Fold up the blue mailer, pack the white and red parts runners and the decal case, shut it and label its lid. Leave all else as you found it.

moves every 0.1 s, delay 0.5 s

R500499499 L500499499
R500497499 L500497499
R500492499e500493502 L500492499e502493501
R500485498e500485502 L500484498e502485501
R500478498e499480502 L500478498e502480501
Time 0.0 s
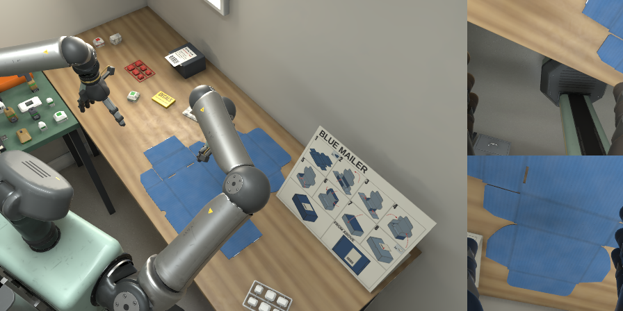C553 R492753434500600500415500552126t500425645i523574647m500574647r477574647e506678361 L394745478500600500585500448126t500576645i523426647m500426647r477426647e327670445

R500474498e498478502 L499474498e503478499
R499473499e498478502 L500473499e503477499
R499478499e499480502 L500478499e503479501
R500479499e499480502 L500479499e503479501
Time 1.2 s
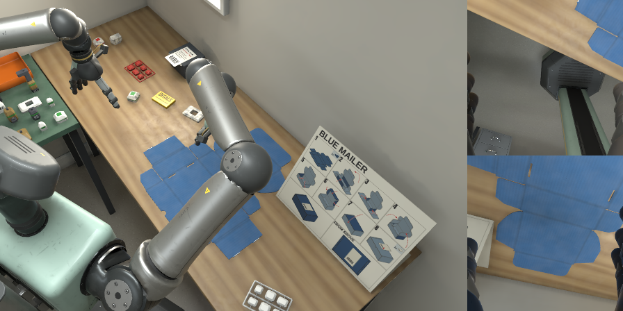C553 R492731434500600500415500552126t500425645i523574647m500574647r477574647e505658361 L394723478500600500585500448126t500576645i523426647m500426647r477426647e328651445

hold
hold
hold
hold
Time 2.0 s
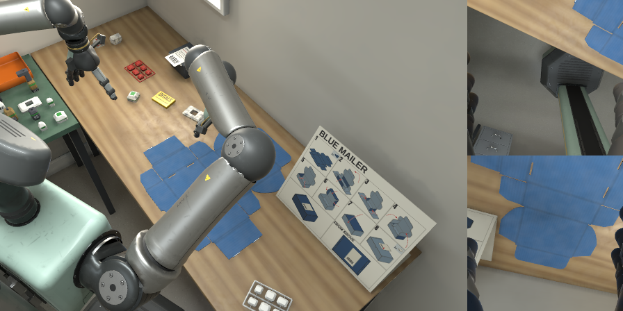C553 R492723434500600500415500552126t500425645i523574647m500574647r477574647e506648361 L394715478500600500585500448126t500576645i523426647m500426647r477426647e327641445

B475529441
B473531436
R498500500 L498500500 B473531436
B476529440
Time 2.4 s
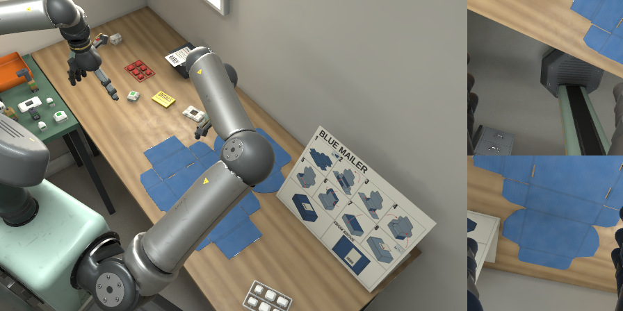C553 R493724431500600500416500555126t500425645i523574647m500574647r477574647e505648359 L396715478500600500584500445126t500576645i523426647m500426647r477426647e328640446

B480524448
B486517463
B492509480
hold
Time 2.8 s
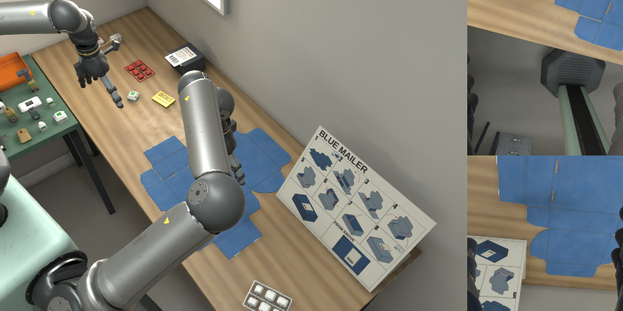C553 R490723407501600500427500569126t500425645i523574647m500574647r477574647e491648337 L403714471500600500572500431126t500576645i523426647m500426647r477426647e331640452

hold
hold
hold
hold
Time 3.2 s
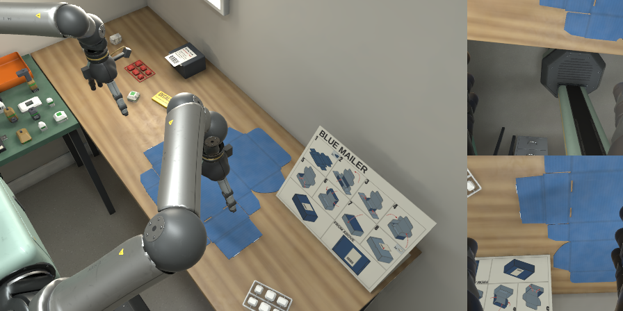C553 R487723392501600500437500578126t500425645i523574647m500574647r477574647e476648320 L409715467500600500562500422126t500576645i523426647m500426647r477426647e336641458

hold
hold
hold
R501502499500498500500 L501502500500498500500
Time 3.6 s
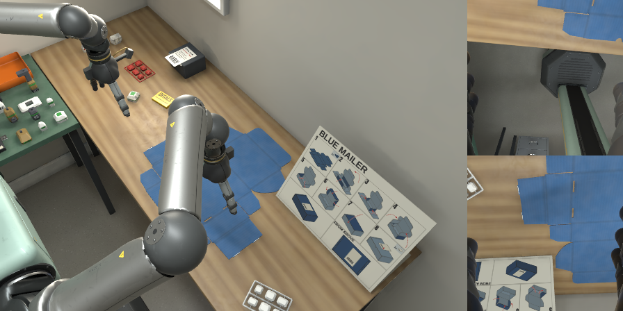C553 R488724392500600500438500578126t500425645i523574647m500574647r477574647e475648318 L411715467499600500562500422126t500576645i523426647m500426647r477426647e337640459

R505512500500487501500e497497503 L507515504500487501500e511500500
R510524501500475501500e494494504 L515528509500476501500e521505503
R514530501501470501500e498500506 L519535511500471501500
R515532501501469502500e505509508 L520537512500469501500
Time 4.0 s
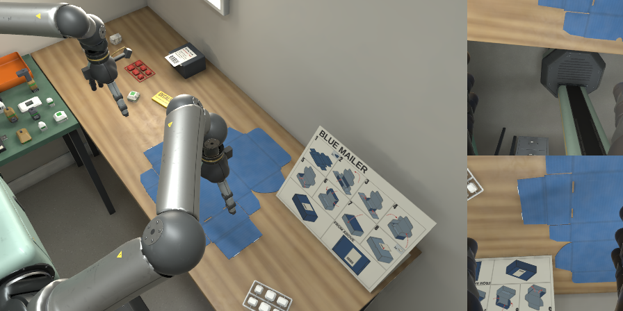C553 R487723391501600500438500578126t500425645i523574647m500574647r477574647e475648318 L410715467500600500562500422126t500576645i523426647m500426647r477426647e336640458

R514530501501470502500e509515509 L519535511501470501500
R513530500501470501500 L518535510501470501500
R513530500501470501500e509519511 L517535511501469501500
R513530500500469501500e509521513 L518535511501469501500
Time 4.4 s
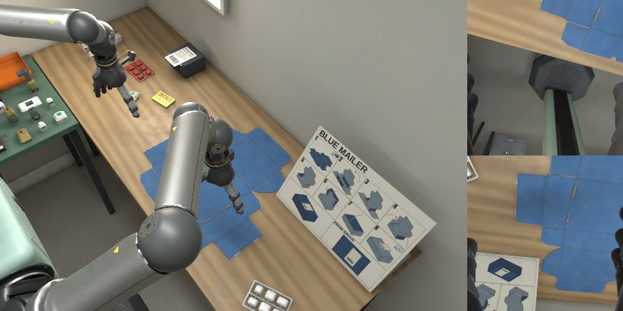C553 R490730392499600500420500560126t500425645i523574647m500574647r477574647e474646319 L414723469498600500579501439126t500576645i523426647m500426647r477426647e340641459

R514531501500469501500e508522514 L519536511500469501500
R514531502501469501500e508524514 L519536512500470501500
R513530501501470501500e508525514 L518535512501471501500
R512529500500470501500e507526514 L517535511501470501500
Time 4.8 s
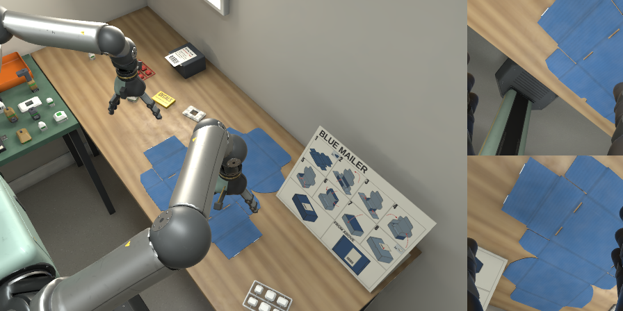C553 R496744393497600499402497519126t500425645i523574647m500574647r477574647e477651322 L423739475496600499598504481126t500576645i523426647m500426647r477426647e352650464

R510525500500474501500e505523514 L515531509501473501500
R509521501501478501500e504521513 L513526507500478500500
R505511500501488500500e503514507 L508514504500487500500
R500503499500496500500
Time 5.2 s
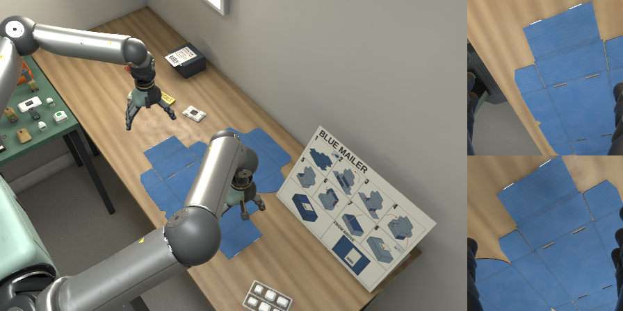C553 R503758394495600498404495472126t500425645i523574647m500574647r477574647e481660327 L431755480495600497596506527126t500576645i523426647m500426647r477426647e363661467

hold
hold
hold
hold
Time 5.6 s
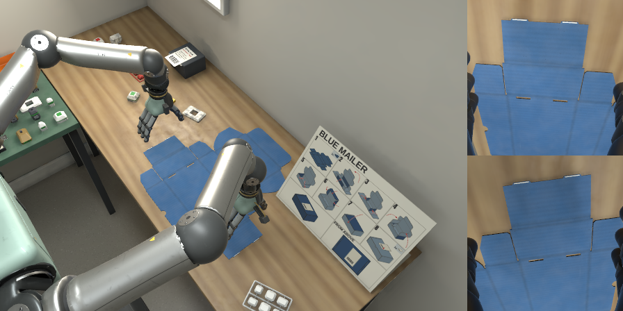C553 R508769394494600496420493440126t500425645i523574647m500574647r477574647e483670331 L438768484494600495580507560126t500576645i523426647m500426647r477426647e373672467

L499499499
hold
hold
hold
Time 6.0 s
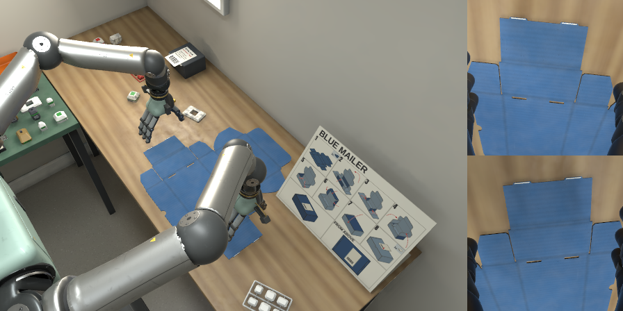C553 R507769394494600496421493439126t500425645i523574647m500574647r477574647e484671332 L438769484494600496579507561126t500576645i523426647m500426647r477426647e374673467

hold
R499519498 L499521500
R499540497 L498542501
R500548498e508536504 L497550502
R500543498e506535505 L499546502501500499500e505533505
R499531497 L499533500e505529503
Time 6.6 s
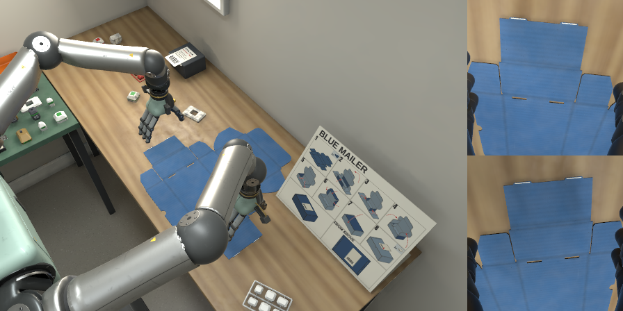C553 R507769394494600496421493439126t500425645i523574647m500574647r477574647e484671332 L438769484494600496579507561126t500576645i523426647m500426647r477426647e374673467

R498518498 L498519500e503516501
R498512499 L498512499
R499512499 L498512498
R500506499 L500506499
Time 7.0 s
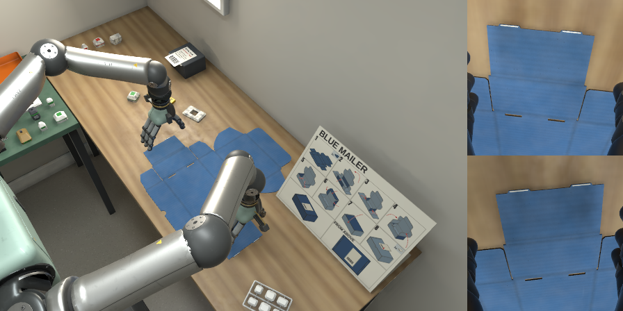C553 R507782394494600496421493439126t500425645i523574647m500574647r477574647e486680333 L437783485494600495579508561126t500576645i523426647m500426647r477426647e375681468

R499503499
R499502499
hold
Rt500502500i500499500m500499500r500499500 L499501499t500498500i500502500m500502500r500502500
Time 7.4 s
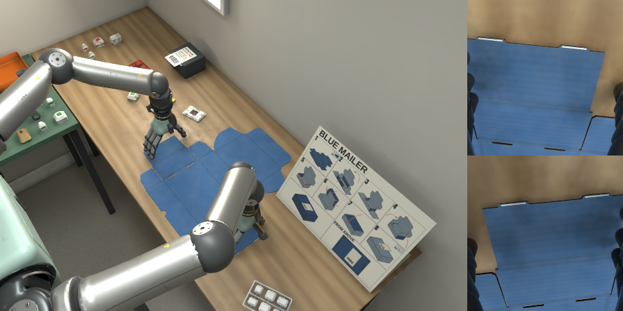C553 R507793394494600496421493439126t500425645i523574647m500574647r477574647e487687334 L437794486495600496579506561126t500576645i523426647m500426647r477426647e376689470

R497501497t500504502 L497499498t500496502i500502501m500502501r500502501
R495500495t500513504i500494502m500494502r500494502 L494498496t500488504i500506502m500506502r500506502
R491500492t500526507i500488504m500488504r500488504 L490498492t500475507i500512504m500512504r500512504
R486500489t500531507i500485504m500486504r500485504 L487499489t500470506i500514504m500514504r500514504
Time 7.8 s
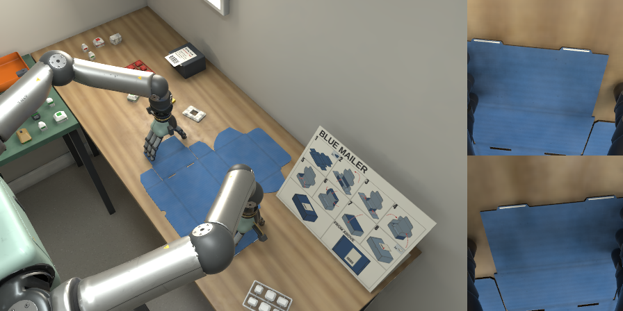C553 R507794394495600496421494439126t500424645i523574647m500574647r477574647e487688334 L437796486495600497579506561126t500576645i523426647m500426647r477426647e376690470

R485502487t500536505i500484503m500484503r500484503 L485500488t500466504i500516503m500516503r500516503
R484504486t500527503i500490501m500490501r500490501 L484502487t500476502i500509501m500509501r500509501
R484505486t500520501i500496500m500495500r500496500 L484504488t500485501i500504500m500504500r500504500
R485506486t500510499i500500499m500500499r500500499 L484505488t500496499i500498499m500498499r500498499
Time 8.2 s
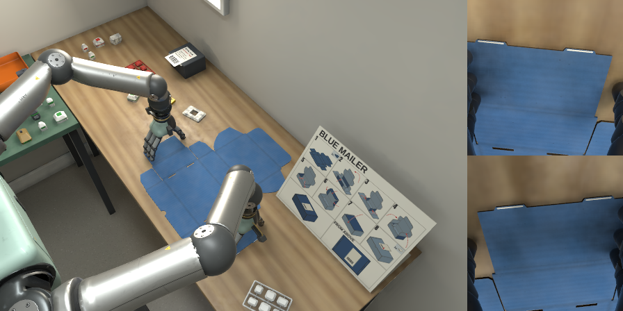C553 R507794393495600497421494439126t500426645i523571648m500571648r477571648e488688333 L436795485495600497579506561125t500573646i523429648m500429648r477429648e375689470

R485506486t500504498i500503498m500503498r500503498 L483505487t500501498i500497498m500497498r500497498
R485505486t500500498i500503498m500503498r500503498 L483504487t500504497i500496497m500496497r500496497
R485505487t500498497i500503497m500503497r500503497 L485503488t500505497
R487504488t500498498 L487503490t500505498i500496498m500496498r500496498
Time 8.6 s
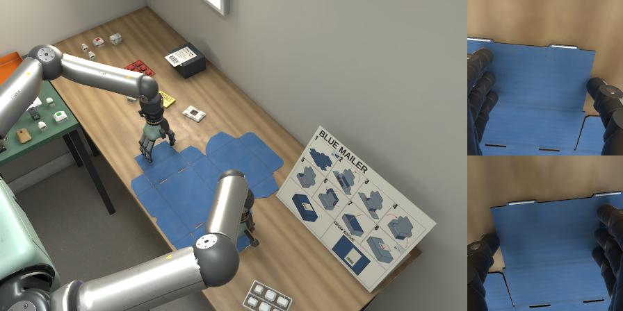C553 R501793389497600498421496439090t500447651i523554651m500555651r477554651e489686327 L431794480497600498579504561086t500550651i523445651m500445651r477445651e369688473

R489503490t500501498i500500498m500500498r500500498 L489502492
R493501493t500504499i500498499m500498499r500498499 L493499495t500501499
R502490501t500506500 L502489502t500499500
R510478508t500506500i500498500m500498500r500498500 L511477508t500496500i500503500m500503500r500503500
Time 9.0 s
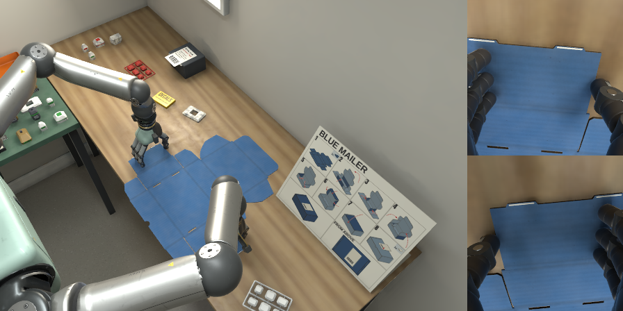C553 R496794385496600498421496439093t500445648i523556649m500556649r477556649e490686322 L425795476497600498579504561094t500555648i523443649m500443649r477443649e363688475

R508474510500499500500t500505500i500498500m500498500r500498500 L517474508t500496500
R498478507501500498500t500504500i500497500m500497500r500497500 L519479505t500496500i500504500m500504500r500504500
R481485503503500496500t500498499i500498499m500498499r500498499e498488498 L527486498501500499500t500501499i500499499m500499499r500499499
R466489501505500494500t500501499i500496499m500496499r500496499 L535490493t500498499i500502499m500502499r500502499
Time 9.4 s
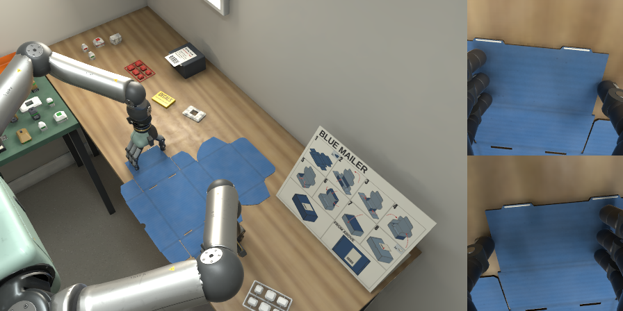C553 R493794382495600497421494439095t500443646i523556647m500556647r477556647e491686320 L422795474496600497579505561102t500560646i523440648m500440648r477440648e360688476

R456492500506500492500t500504499i500493500m500493500r500493500 L540494489501500499500t500495499i500505499m500505499r500505499
R453494499507500492500t500508499i500491500m500491500r500491500 L541497487502500498500t500491499i500509500m500509500r500509500
R449495499507500492500t500509500i500489500m500489500r500489500 L543497487t500492499i500510500m500510500r500510500
R449495498506500492500t500508500i500488500m500488500r500488500 L542497487502499498500t500493500i500511500m500511500r500511500
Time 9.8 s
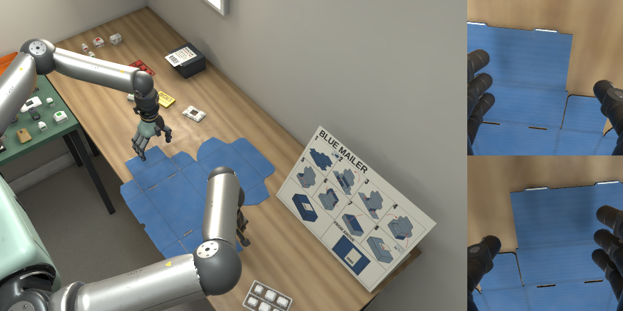C553 R494784386497600497421496439087t500448646i523553647m500553647r477553647e490681321 L430786477495600496579506561095t500556646i523443648m500443648r477443648e365684474

R449496499507500492500t500507500i500495500m500495500r500495500 L541499487501500497500t500495500i500512500m500512500r500512500
R451498499507500491500t500506500i500495500m500495500r500495500e487494535 L538501488501500498500t500495500i500505500m500505500r500505500
R454502500507500491500t500499500i500497500m500497500r500497500e481495545 L531506488501500499500t500494500i500505500m500505500r500505500
R455506500507500491500t500508499i500491499m500491499r500491499e474498554 L526512487501500499500t500497500i500501500m500501500r500501500
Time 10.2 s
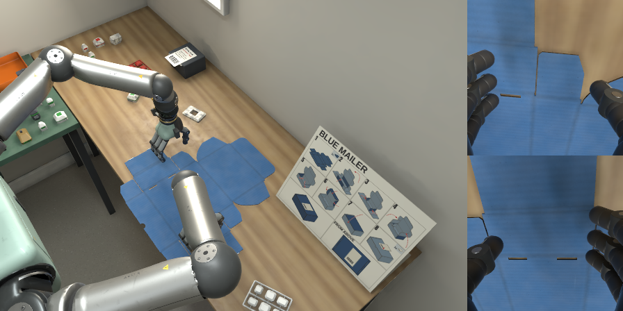C553 R475781387509599507421511439076t500452645i523546647m500546647r477546647e490678319 L448784472497600498579503561085t500551645i523448647m500448647r477448647e379684467

R457509500508500491500t500501500i500499500m500499500r500499500e461494562 L522516488t500491499i500508499m500508499r500508499
R463509501507500492500t500503500i500499500m500499500r500499500e448488562 L518516489t500499500i500501500m500501500r500501500
R476509500504500494500t500501501i500503501m500503501r500503501e460490543 L510515493t500497500i500501500m500501500r500501500
R491509499e481499519 L503514497
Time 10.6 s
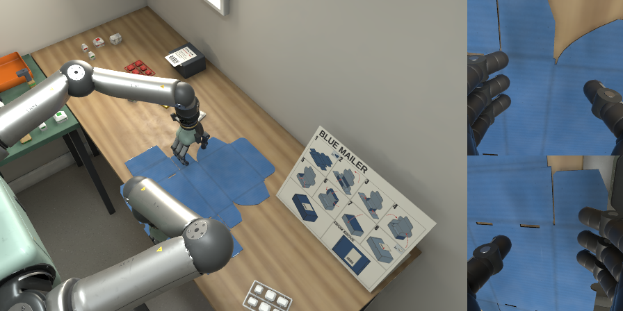C553 R454780387522596517424528441061t500459645i523538646m500538646r477538646e486675330 L465784467499600499579501561069t500546645i523459647m500459647r477459647e394687456

R498509499t500501500i500501500m500501500r500501500e496504506 L500513499
R500508499 L500511499
L499506499
hold
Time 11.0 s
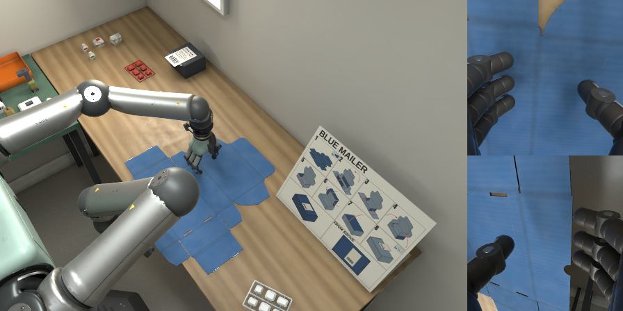C553 R438784388534590527429543444055t500461645i523534646m500534646r477534646e469672356 L475791462500600500579500561059t500540645i523463646m500463646r477463646e405694444

hold
hold
hold
hold
